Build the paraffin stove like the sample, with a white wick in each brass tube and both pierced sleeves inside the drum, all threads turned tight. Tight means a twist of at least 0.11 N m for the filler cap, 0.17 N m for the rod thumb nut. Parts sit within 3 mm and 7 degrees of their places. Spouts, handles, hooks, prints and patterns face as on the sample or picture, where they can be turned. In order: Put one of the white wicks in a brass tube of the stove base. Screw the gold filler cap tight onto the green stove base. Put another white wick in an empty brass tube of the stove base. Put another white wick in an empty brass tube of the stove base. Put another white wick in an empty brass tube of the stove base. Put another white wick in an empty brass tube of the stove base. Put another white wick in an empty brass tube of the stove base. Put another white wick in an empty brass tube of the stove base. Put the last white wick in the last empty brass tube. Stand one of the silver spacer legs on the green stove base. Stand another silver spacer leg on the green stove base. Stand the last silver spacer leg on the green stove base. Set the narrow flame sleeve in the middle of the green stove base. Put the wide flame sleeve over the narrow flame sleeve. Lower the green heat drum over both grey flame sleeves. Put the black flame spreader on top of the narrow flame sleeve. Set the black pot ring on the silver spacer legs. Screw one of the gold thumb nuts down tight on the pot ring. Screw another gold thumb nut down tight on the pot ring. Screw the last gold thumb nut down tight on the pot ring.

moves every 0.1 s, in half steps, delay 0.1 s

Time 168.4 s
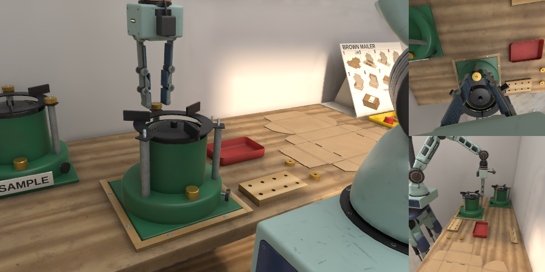C523 R478550418500600500572500569035e519444349

R502500499500390500500
R502500499500392500500
R500502500500392500500
R498500501500390500500e512498511
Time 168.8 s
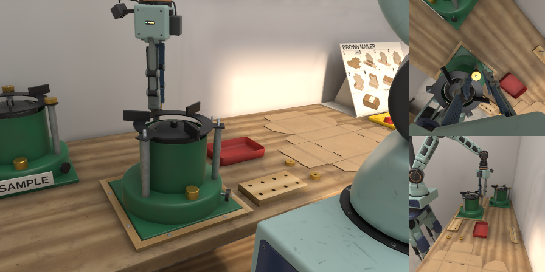C523 R479550418500600500497500600035e524442352

R500500500499390498500
R499500498499392498500
R500502500498392501500
R500500500498390501500
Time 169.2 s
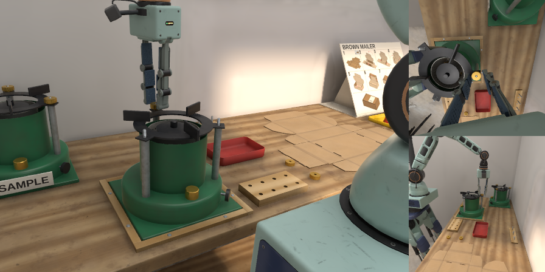C523 R478550418500600500425500566035e527442355

R500500500500392500500
R499500498500392500500
R502502499500396500476e510500510
R500500500500414500500
